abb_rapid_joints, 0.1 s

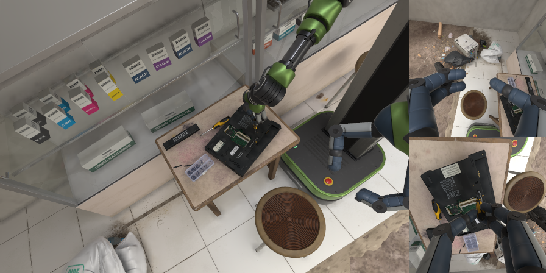R joints -16 2 68 -37 -80 -69, 435 -177 813, 1 6 -100, -10 99 6, 0, tips 0 -7 144, 12 13 146, -12 6 146. L joints 10 -2 132 47 -87 79, 558 202 1234, 76 0 -64, 1 -100 1, 38, tips 0 28 129, 12 -27 130, -12 -27 130. Torso joints 822. Camera 734 207 1608, -10 -48 -87, -84 51 -18
T_ROB_R: MoveAbsJ [-16.2,1.9,68.5,-36.9,-79.7,-69.5], vmax, fine, tool0;
T_ROB_R: g_MoveTo 0.0;
T_ROB_R: Set_thumb [0.0,-7.5,144.3];
T_ROB_R: Set_index [11.5,13.2,146.0];
T_ROB_R: Set_middle [-11.5,5.9,146.1];
T_ROB_L: MoveAbsJ [9.5,-2.5,132.3,47.0,-87.0,78.5], vmax, fine, tool0;
T_ROB_L: g_MoveTo 37.6;
T_ROB_L: Set_thumb [0.0,28.0,129.5];
T_ROB_L: Set_index [11.5,-26.6,130.2];
T_ROB_L: Set_middle [-11.5,-26.6,130.2];
Set_torso [822.4];

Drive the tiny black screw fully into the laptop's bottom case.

T_ROB_R: MoveAbsJ [-13.8,7.6,61.3,-25.6,-96.3,-41.6], vmax, fine, tool0;
T_ROB_R: Set_thumb [0.0,5.0,138.6];
T_ROB_R: Set_index [11.5,-1.7,140.0];
T_ROB_R: Set_middle [-11.5,-0.7,143.2];
T_ROB_L: g_MoveTo 37.3;
T_ROB_L: Set_thumb [0.0,28.2,129.6];
T_ROB_L: Set_index [11.5,-26.7,130.1];
T_ROB_L: Set_middle [-11.5,-27.1,130.0];
